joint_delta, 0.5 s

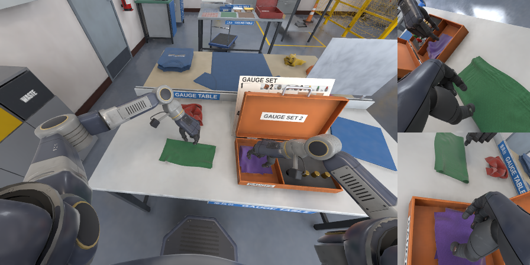R joints 84 63 -95 112 83 -64 -34, 392 -215 70, 1 1 -100, 52 85 1, 30, tips 15 15 124, 15 78 125, 6 43 74, -10 40 67, -22 39 60. L joints 35 76 -89 78 111 -75 -73, 463 76 81, 0 0 -100, 35 94 1, 14, tips 15 -26 125, 15 -67 125, 7 -43 74, -10 -40 66, -21 -39 59. Torso joints 553. Base. Head 5 52. Camera 108 6 607, 61 5 -79, 9 -100 0

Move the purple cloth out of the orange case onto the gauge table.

R498493486440592432262499t500500500i500500500m500500499r500500499l500500500 L500500500500500500500501t500499500i500500499m500500500r500500500l500500500 B500500500
